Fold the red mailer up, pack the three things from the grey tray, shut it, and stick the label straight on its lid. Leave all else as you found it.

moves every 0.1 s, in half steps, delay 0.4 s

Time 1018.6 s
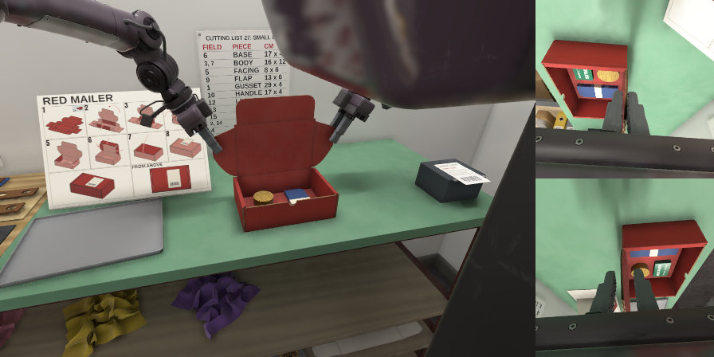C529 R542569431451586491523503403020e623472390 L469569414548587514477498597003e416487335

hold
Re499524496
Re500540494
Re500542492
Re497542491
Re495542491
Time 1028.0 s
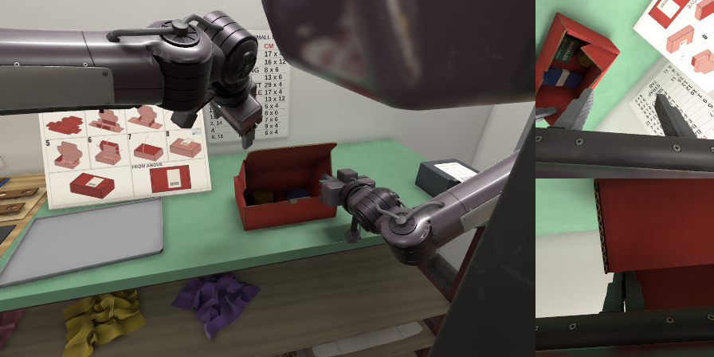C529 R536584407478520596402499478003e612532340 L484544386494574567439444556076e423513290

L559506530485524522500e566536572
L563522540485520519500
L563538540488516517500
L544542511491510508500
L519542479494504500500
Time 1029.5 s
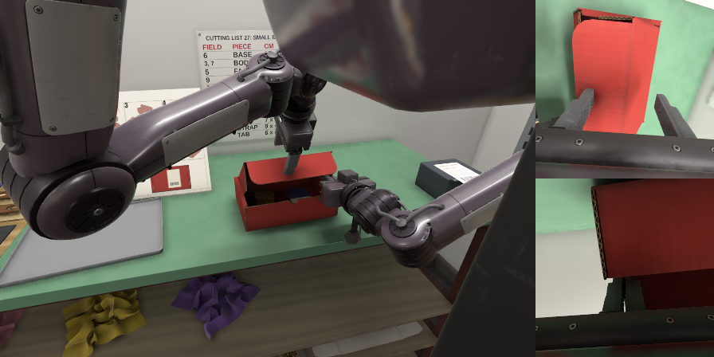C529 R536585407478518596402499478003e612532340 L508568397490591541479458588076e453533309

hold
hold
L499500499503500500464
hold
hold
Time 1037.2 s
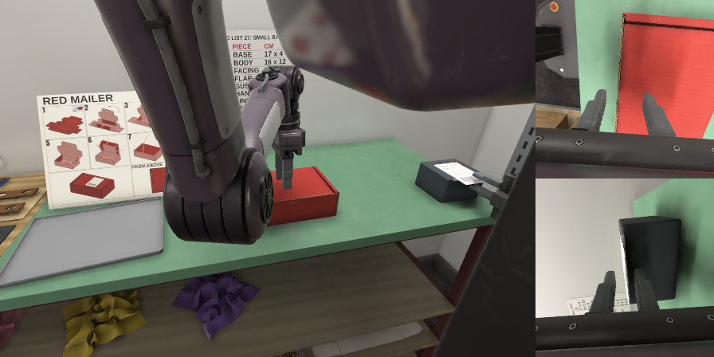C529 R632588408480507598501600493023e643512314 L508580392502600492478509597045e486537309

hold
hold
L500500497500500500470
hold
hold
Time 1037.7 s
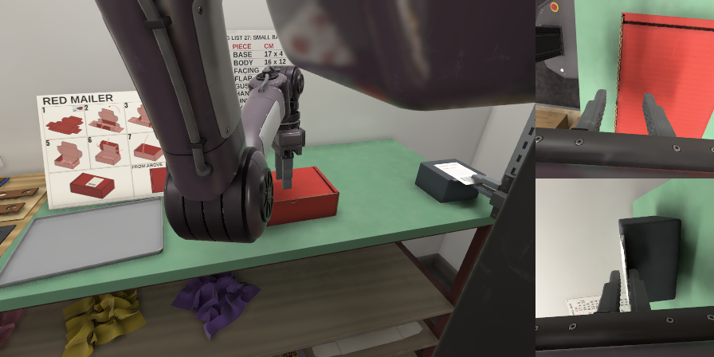C529 R632588408480507598501600493000e643512314 L508580392502600491478509597037e486536310

hold
hold
Le486502502
hold
Le483500505
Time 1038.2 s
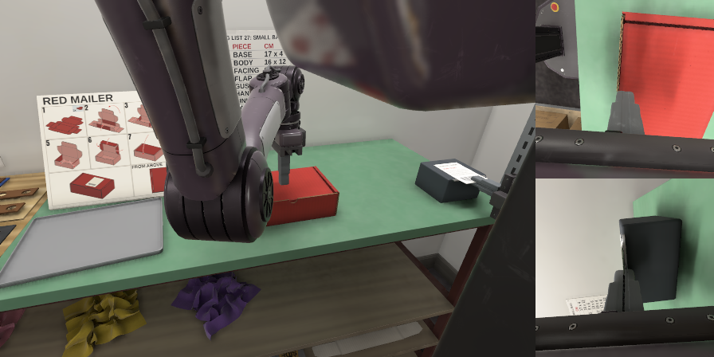C529 R632588408480507598501600493000e643512314 L509580392502600491478509597000e486536310

R499492493 L498486504503500500500
R500478489 L498464513
R501454472 L501458527507498502500
R501428455499500499500 L505468545511498503500
R473432457 L506478555514498503500
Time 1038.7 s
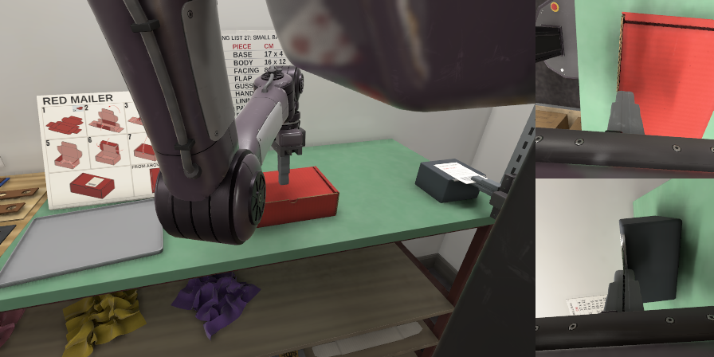C529 R632588408480507598501600493000e643511314 L509580392502600491478509597000e483537311

R431456474497498500500 L506482561514500503500
R403478491 L503482561513500502500
R393490497 L503480561513498502500
R393494497500500500500 L503480558514498503500
R394494496499500499500 L504478557514500503500
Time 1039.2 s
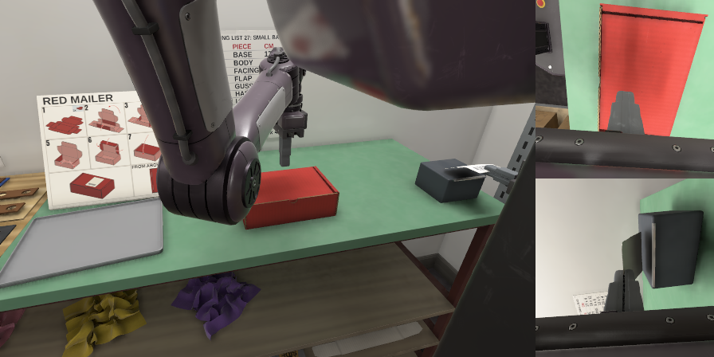C529 R630575400480509598502600492000e652498313 L510572402500600499477501597000e483535318

R395496495497498500500 L505484540510500502500
R394496496497498500500 L502492517506500500500
R394496496 L499498501
R394496496499498499500e462548500
R393496497497498500500
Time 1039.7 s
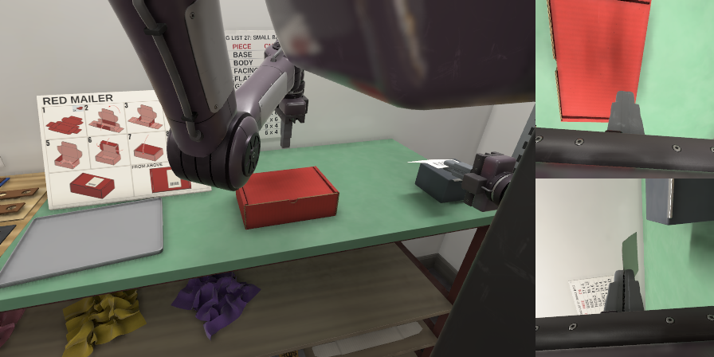C529 R599572399480511597502599490000e648504311 L511567421497599512476488596000e483530331

R394496499497498500500
R395496497
R395496497497500500500
R394496496
R394496496499498499500
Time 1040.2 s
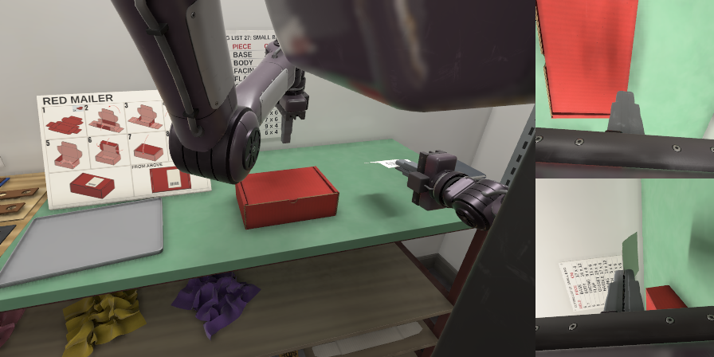C529 R570572399479513597503599487000e636517309 L511566422497599513476486596000e483531331

R394498496497498500500
R395498497497498500500
R395496497497498500500
R395496497
R422496497499500499500
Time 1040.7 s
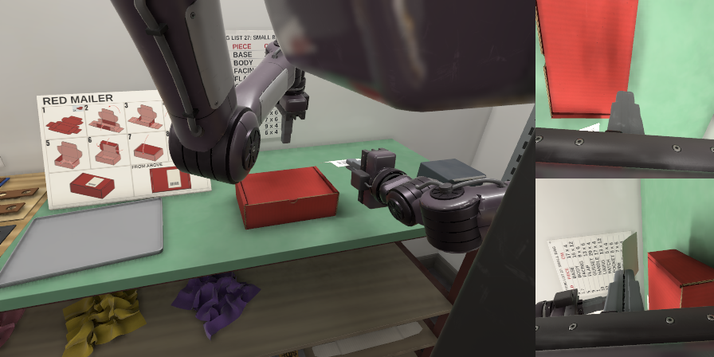C529 R542571399479515597504599485000e616530308 L511566422497599513476486596000e483531331

R466498496499500499500
hold
hold
hold
hold
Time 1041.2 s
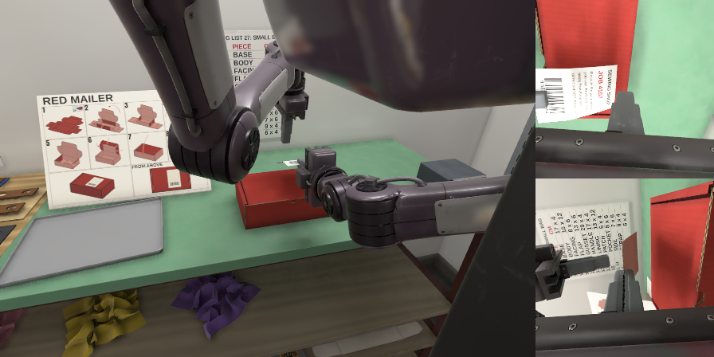C529 R518570399478517596504599484000e599535308 L511566422497599513476486596000e483531331

R500534500500498500500 L503524492
R500566503 L506548486
R501560501 L503562486
R501540499 L503562492
R500526497 L502562493
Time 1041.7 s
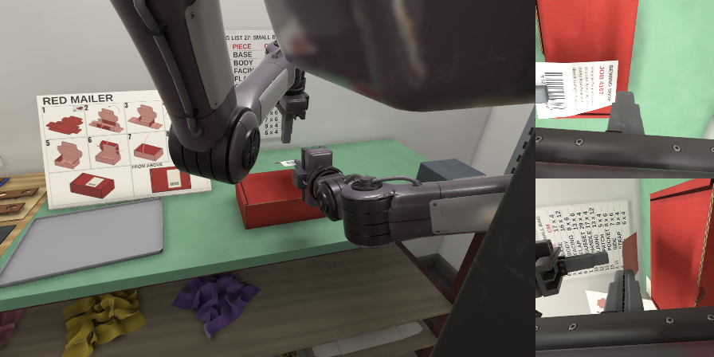C529 R517571399478517596504598483000e598535309 L511567422497599514476486596000e483531330

R500516497 L500554497
R500508500 L499540499
L501526499
R500498500 L500516497
L500510497
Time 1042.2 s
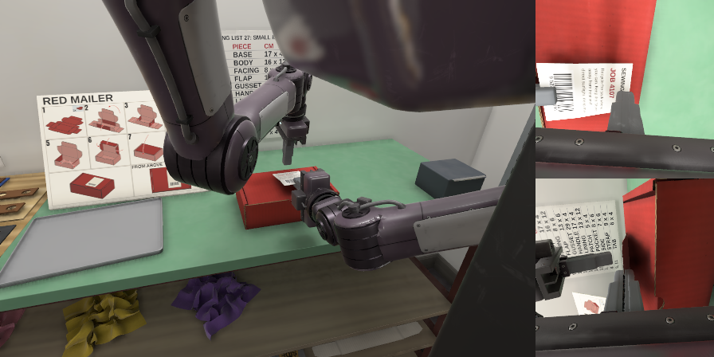C529 R517584399477517596504598483000e594536310 L512582419497599513476486596000e482532327

hold
hold
R499496499500500500515 L499508499
R499492499
hold
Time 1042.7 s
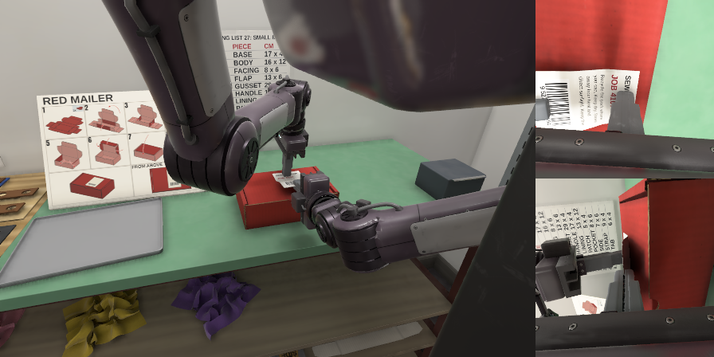C529 R517585400477517596504598483000e594536310 L512589420497599514476486596000e483532327

R500496497
hold
R503498492
R514492462
R531482431 L500506497
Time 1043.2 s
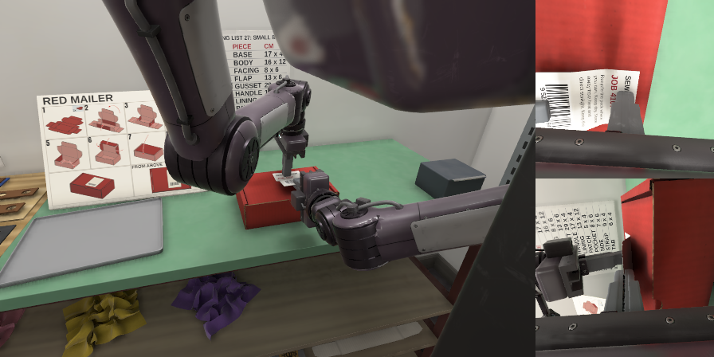C529 R517584400477518596504598483005e594536310 L512589420497599513476486596000e483532327

R555474436e567480472 L500496497
R577472457 L502486493
R588472471 L506480475
R588470474 L511484454
R588470474 L510500449
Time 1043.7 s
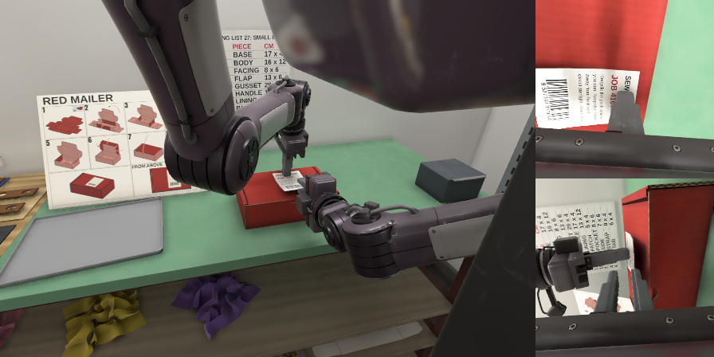C529 R522581390477518596504598483015e603533304 L512589420497599514476486596000e483532327

R580472474 L505514462
R548484484 L502520482
L500520494
R499500501 L499512499
L499506499
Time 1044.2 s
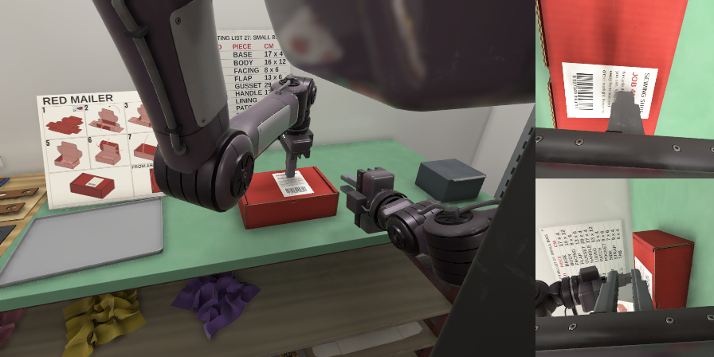C529 R544574383477518596504598483015e622525302 L514587412497599514476486596000e481535321

L499496499
L499484496
L505478476
L510482452
L510500449
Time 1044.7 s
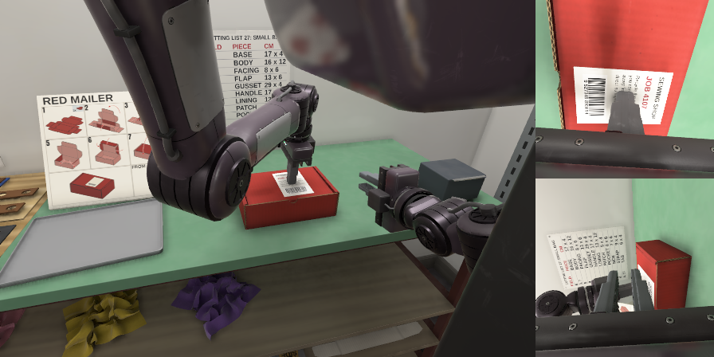C529 R550572381477518596504598483015e627522301 L515590410497599514476486596000e480535319

R499498496 L507516463
L502522482
L502520493
L500512497
hold
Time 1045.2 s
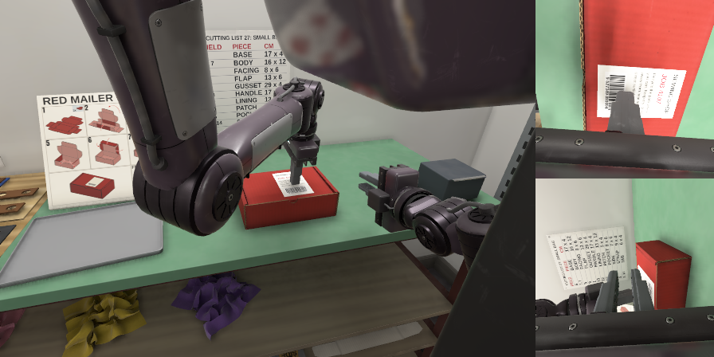C529 R550572382477517596504598483015e627522301 L517587402497599514476486596000e478536314

hold
R500500500500500500540 L499464499500500500540
R500500500500500500540 L496420496500500500540
R500498497500500500540 L476408481500500500540
R500498494500500500540 L453424459500500500540e470502474
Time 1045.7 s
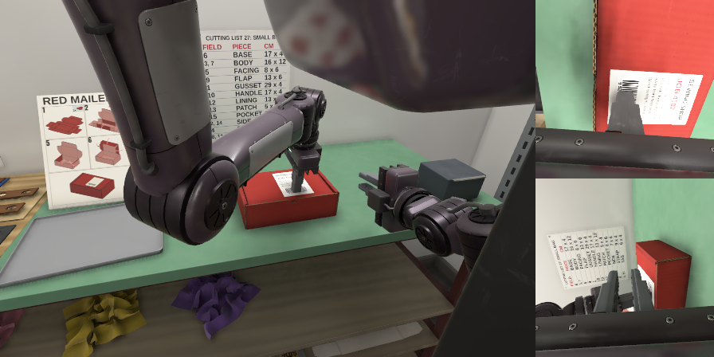C529 R550572382477517596504598483015e627522301 L517590400497599514476486596000e477537312

R497498494500500500540 L432446443500500500540e460504452
R496498496500500500539 L422464436500500500532
L418472434
L420474436
L420474436
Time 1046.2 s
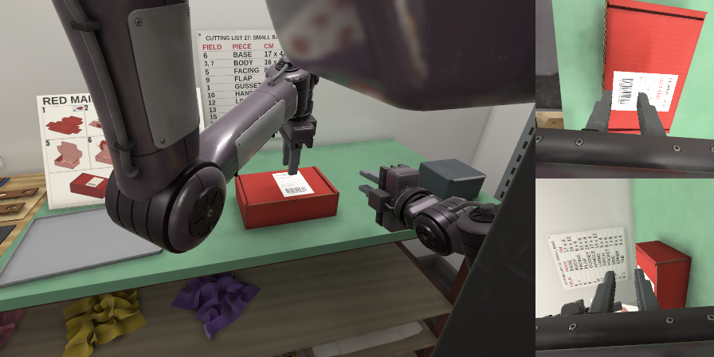C529 R550573382477518596504598483030e627522301 L510572395497599514476486596037e473537309

L424474440
L453484462
L483496485
hold
L500500500
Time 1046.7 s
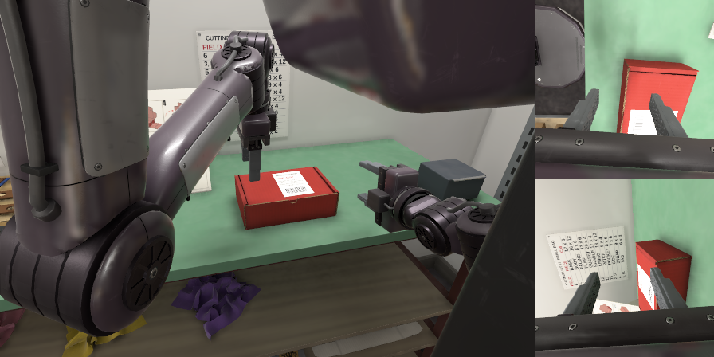C529 R550572382477518596504598483062e627522301 L488564377497599514476486596062e466536289

hold
hold
R502498496
hold
hold
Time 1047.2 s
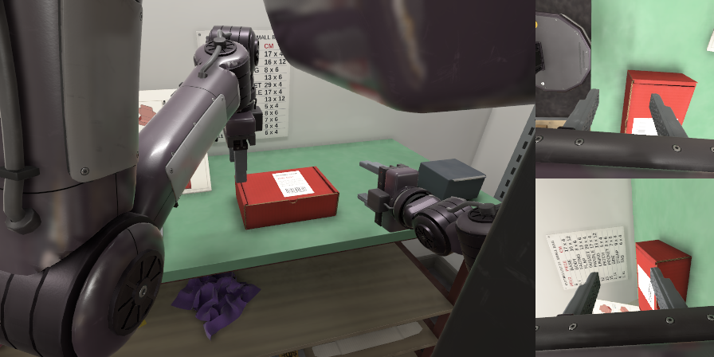C529 R550573382477518596504598483062e627522301 L484563374497599514476486596062e466535283

R500500497
hold
hold
hold
hold
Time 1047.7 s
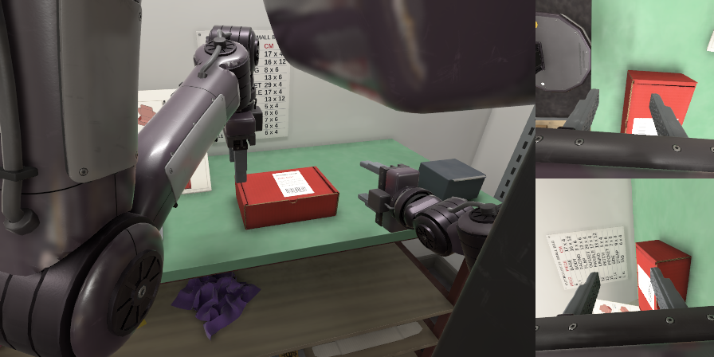C529 R550572381477518596504598483062e627522301 L484563374497599514476486596062e466535283

hold
hold
hold
hold
hold
